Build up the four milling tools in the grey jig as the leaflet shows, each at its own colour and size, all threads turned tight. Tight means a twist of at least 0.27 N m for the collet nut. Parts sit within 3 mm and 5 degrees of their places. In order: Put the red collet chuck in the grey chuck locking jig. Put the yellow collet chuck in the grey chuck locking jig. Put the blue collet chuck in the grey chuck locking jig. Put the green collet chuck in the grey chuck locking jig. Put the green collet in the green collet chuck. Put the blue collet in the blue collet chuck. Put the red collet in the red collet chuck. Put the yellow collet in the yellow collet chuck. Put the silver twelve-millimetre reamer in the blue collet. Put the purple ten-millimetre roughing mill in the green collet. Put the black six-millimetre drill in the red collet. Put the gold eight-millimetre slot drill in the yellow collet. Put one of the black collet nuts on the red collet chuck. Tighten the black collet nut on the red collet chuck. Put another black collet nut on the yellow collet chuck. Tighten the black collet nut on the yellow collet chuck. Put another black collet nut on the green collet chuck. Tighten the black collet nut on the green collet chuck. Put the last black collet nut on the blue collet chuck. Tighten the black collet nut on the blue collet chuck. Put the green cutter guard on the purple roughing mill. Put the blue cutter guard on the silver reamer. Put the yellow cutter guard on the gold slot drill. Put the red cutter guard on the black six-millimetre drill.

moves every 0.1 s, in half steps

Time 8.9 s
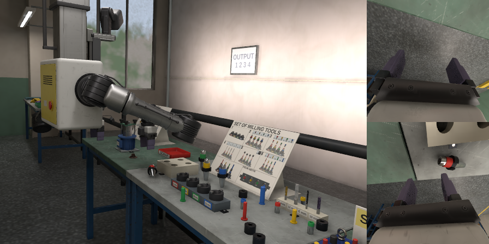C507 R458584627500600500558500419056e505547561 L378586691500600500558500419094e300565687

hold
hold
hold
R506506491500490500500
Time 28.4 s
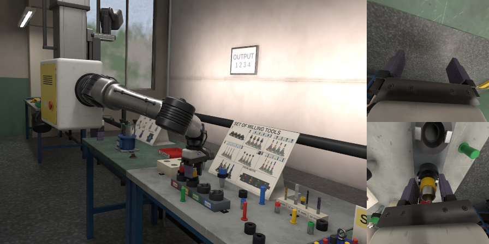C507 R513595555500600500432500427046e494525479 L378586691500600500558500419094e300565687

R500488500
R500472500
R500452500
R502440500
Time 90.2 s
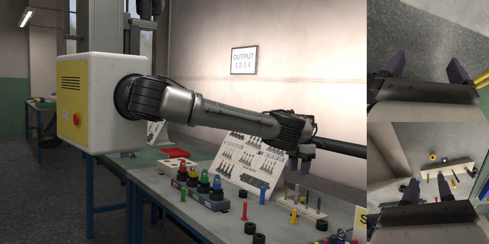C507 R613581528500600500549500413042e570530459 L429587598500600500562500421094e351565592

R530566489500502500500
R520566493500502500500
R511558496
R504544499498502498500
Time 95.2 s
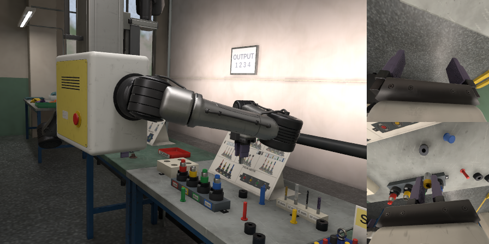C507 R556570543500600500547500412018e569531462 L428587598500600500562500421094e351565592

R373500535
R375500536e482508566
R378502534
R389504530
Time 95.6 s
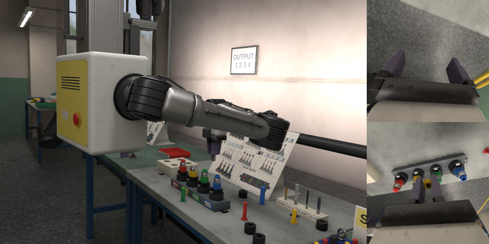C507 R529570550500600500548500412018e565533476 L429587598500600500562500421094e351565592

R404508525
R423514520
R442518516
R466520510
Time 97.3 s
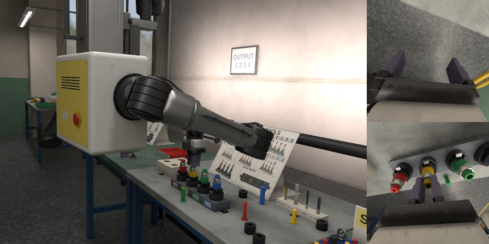C507 R513584555500600500548500412018e557544486 L428587598500600500562500421094e351565592

R500510500
hold
hold
R500504500500500498516
hold
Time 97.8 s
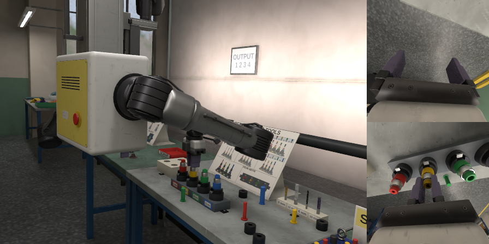C507 R513585555501600500548500412018e557544486 L429587598500600500562500421094e351565592

hold
hold
hold
R500500500
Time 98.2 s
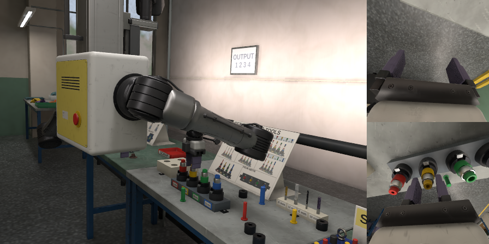C507 R513585555501600500548500412034e557544486 L428587598500600500562500421094e351565592

hold
hold
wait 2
R500486500
R502472500
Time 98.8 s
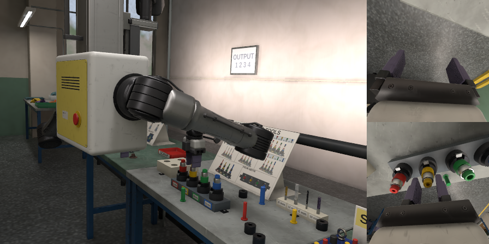C507 R513583555501600500548500412034e557544486 L428586598500600500562500421094e351565592

R509462498500498500500
R520462492500492500500
R547470478500482500500
R575478467500472502500
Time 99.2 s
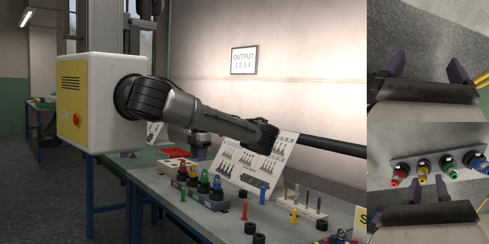C507 R520576552501600500556500417034e560539483 L428586599500600500562500421094e351565592

R602486456500460500500e541466422
R615494450500448500500
R622498446498440500500
R624500446500434500500
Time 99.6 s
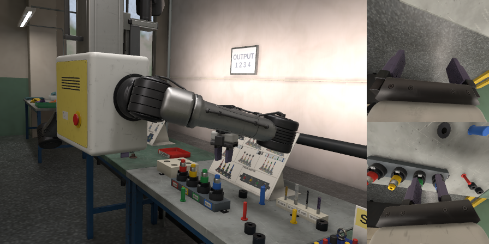C507 R545575541500600500583500445034e568533465 L429586598500600500562500421094e351565592

R624500448500430500500
R624500448500428500500
R622500448500428498500
R622500448500430498500e506476446
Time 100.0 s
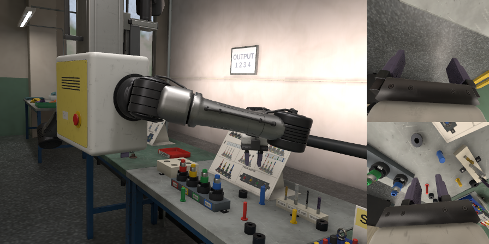C507 R571575530500600501600500494034e571529449 L429586598500600500562500421094e351565592

R620500447498434500500e504476456
R617500449498440500500e502484468
R606504455500450498500e500490476
R593510460500460498500
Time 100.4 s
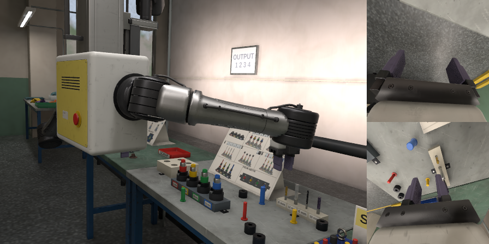C507 R595575519500600500594500534034e571525441 L429586598500600500562500421094e351565592

R573518469500470498500
R555524476500478500500
R533526486500488500500
R515526495500494498500
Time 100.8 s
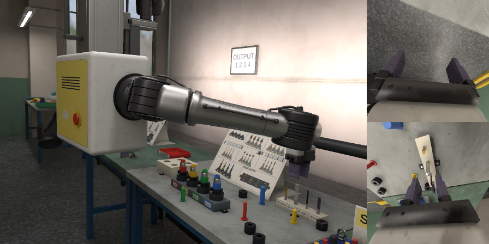C507 R606580514499600500588500547034e571526441 L429587598500600500562500421094e351565592

R504520501
R500512502
hold
R500502500
hold
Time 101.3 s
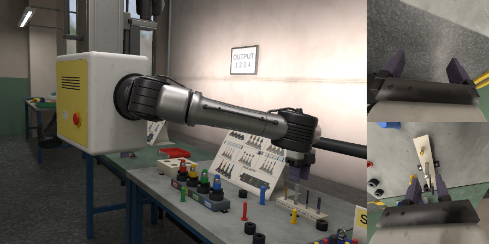C507 R606582514500600501588499547034e571527441 L429586598500600500562500421094e351565592

hold
R498508502
R496518501498500502500
R496534499
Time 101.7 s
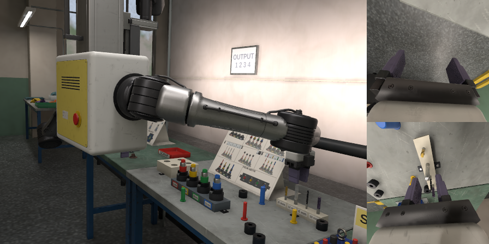C507 R606585515500600500588500547034e571528441 L429587598500600500562500421094e351565592

R498544500
R500542500
R500534500
R502524500
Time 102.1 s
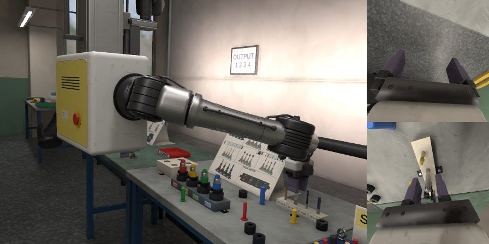C507 R606593515500600499588501547034e570532443 L428586598500600500562500421094e351565592

R502516500
hold
hold
R500500500500500500473
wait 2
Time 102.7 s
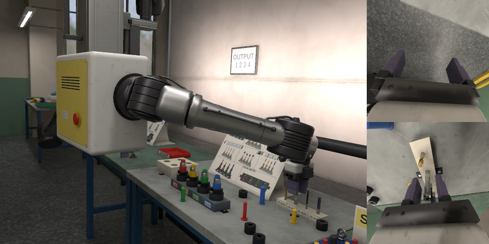C507 R606595515500600499588501547034e570533443 L428586598500600500562500421094e351565592

hold
hold
hold
hold
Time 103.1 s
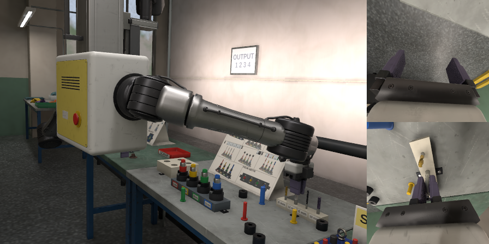C507 R606595515500600499588501547011e570533443 L428586598500600500562500421094e351565592

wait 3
R500486500
R500470500
R500442500e507468493
R498420500
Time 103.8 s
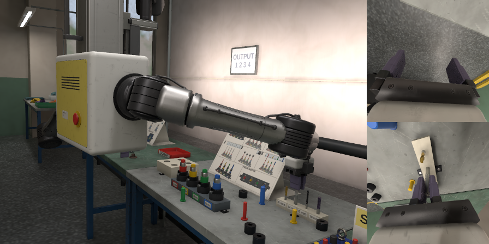C507 R606589515500600500588500547011e571530442 L428587598500600500562500421094e351565592

R494404501
R487406502
R477414502
R469426502
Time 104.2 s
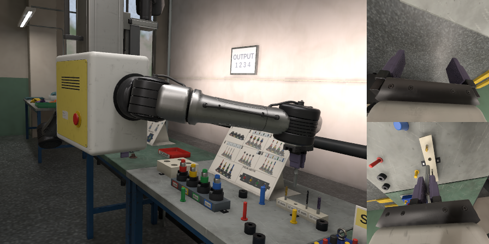C507 R603569515500600500588500547011e572522439 L429586598500600500562500421094e351565592

R461440503
R452450505
R442462505e500480488
R432472506
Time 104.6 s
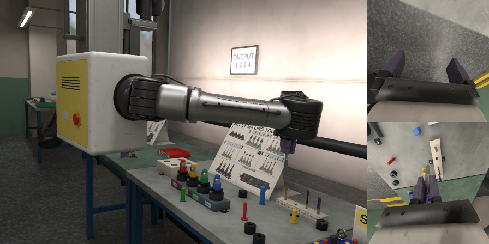C507 R593558516500600500588500547011e572517437 L428586598500600500562500421094e351565592

R415484507
R399494508
R386500509
R378500510
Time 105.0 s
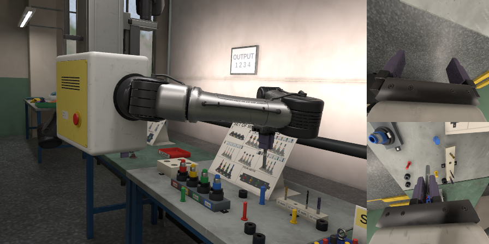C507 R572556517500600500588500547011e572517436 L428586598500600500562500421094e351565592

R378500512
R380502510e502502535
R393506508e501502539
R407510507e501504537
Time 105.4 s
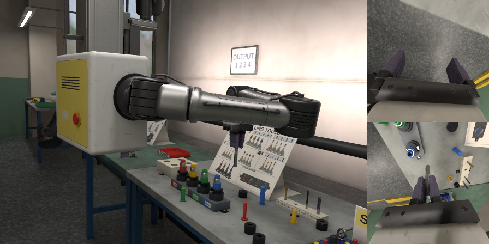C507 R547556519500600500588500547011e572518442 L428586599500600500562500421094e351565592

R426516506
R444518506
R465520504
R484522501
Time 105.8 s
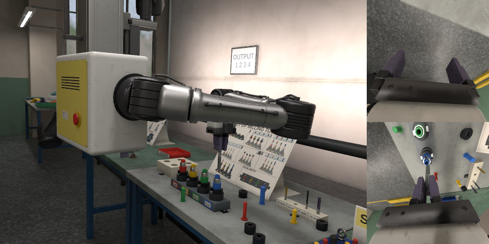C507 R534560520500600499588500547011e572521448 L428586599500600500562500421094e351565592

R494516501
R500510500
hold
hold
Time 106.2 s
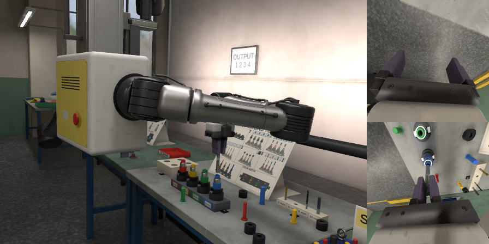C507 R534562520500600499588501547011e572522448 L428586598500600500562500421094e351565592

hold
R500508500
R500516500
R500524500
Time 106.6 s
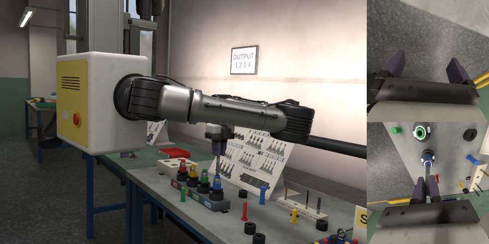C507 R534565520500600499588501547011e572523448 L428586598500600500562500421094e351565592

R500530500
R500532500
R500532500
R500526500
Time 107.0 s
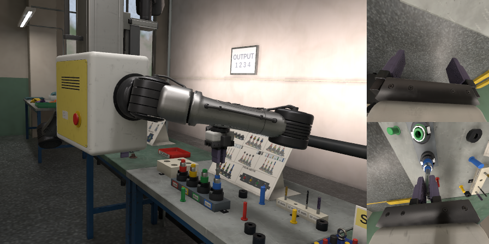C507 R534572520499600499588501547011e571527448 L428586598500600500562500421094e351565592

R500522498
R500514500
R500508500
hold
hold
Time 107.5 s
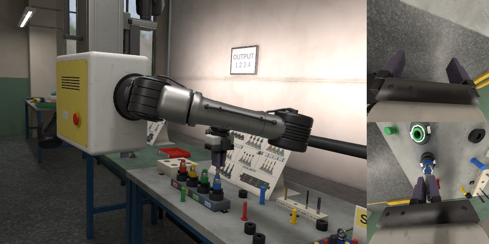C507 R534574520500600499588501547011e571529447 L429586598500600500562500421094e351565592

R500504500500500498519
hold
R500504500500500500500
R500502500
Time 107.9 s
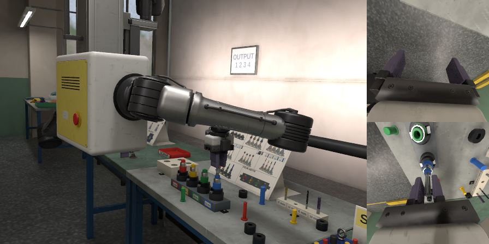C507 R534574520500600499588500547025e571529448 L428587598500600500562500421094e351565592

hold
hold
hold
hold
R500486500
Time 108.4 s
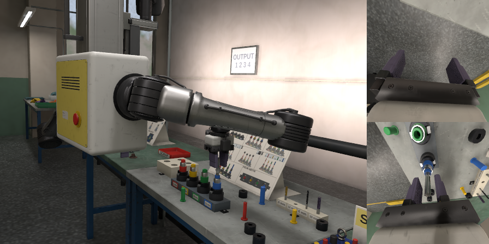C507 R534574520500600499588500547030e571529447 L428586598500600500562500421094e351565592

R500470500
R502452500
R504440501
R513444496
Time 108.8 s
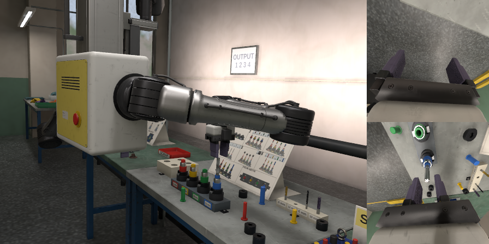C507 R535563520500600500588500547030e572524448 L428586598500600500562500421094e351565592

R528456491500500500503
R558474482
R586486473
R608496467
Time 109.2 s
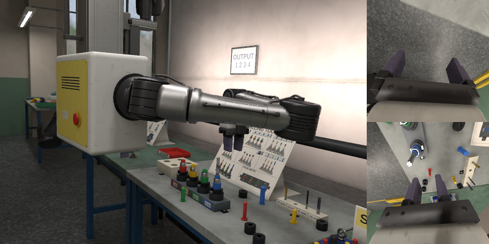C507 R549558516500600500588500547033e572520440 L428586598500600500562500421094e351565592

R618498465e494488434
R623500464e493488442
R623500464e492492454
R623500464e494492466
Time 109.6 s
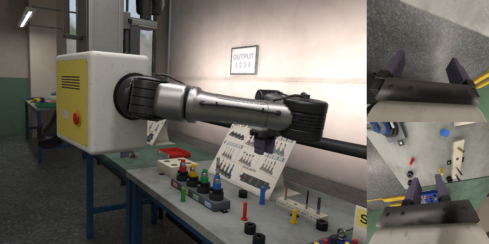C507 R575558508499600500588501547033e570518428 L428586598500600500562500421094e351565592

R623500464
R618500465
R610500468
R595502473
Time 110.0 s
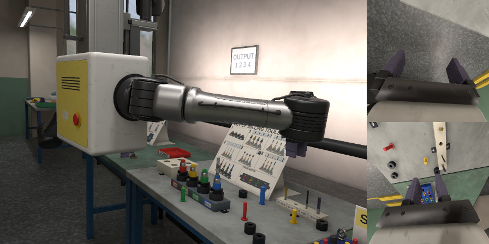C507 R599558500499600500588501547033e570517425 L429586598500600500562500421094e351565592

R582502477
R566508482
R554518486
R541540489
